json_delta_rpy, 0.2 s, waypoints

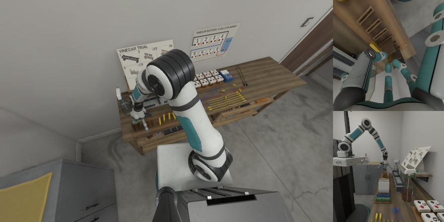R 417 355 131, -4 15 -99, -24 96 15, 20, tips 0 -18 146, 113 -36 129, 10 14 147, -11 14 147, -112 -36 130. Base. Head -5 58. Camera 10 183 891, 52 -5 -85, -9 -100 0

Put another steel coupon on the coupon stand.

{"arm": {"position": {"x": -0.3, "y": 0.0, "z": -2.9}, "rotation": {"roll": 0.1, "pitch": 0.0, "yaw": -0.1}, "thumb": {"thumb_x": 0.0, "thumb_y": -0.6, "thumb_z": -0.2}, "index": {"index_x": 0.1, "index_y": 0.0, "index_z": -0.1}, "middle": {"middle_x": 0.0, "middle_y": 0.1, "middle_z": 0.0}, "ring": {"ring_x": 0.2, "ring_y": -0.2, "ring_z": -0.5}, "little": {"little_x": -2.6, "little_y": -0.2, "little_z": -2.7}}}
